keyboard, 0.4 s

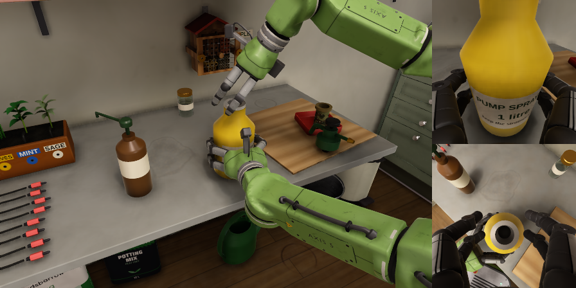R 30 276 604, -49 85 19, 35 -1 94, 66, tips 19 -41 147, 18 41 147, -18 41 146, -18 -41 146. L 41 406 599, -19 20 96, 98 0 20, 91, tips 18 55 147, 18 -52 147, -18 -52 147, -18 54 147. Base. Camera 479, 0 56 83, 100 0 0

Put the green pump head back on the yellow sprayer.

R> d23 r23 w6 k1 e1 l2 z11 thumb 0 -4 1 index 0 5 0 middle 0 4 0 ring 0 -5 0 L> x15
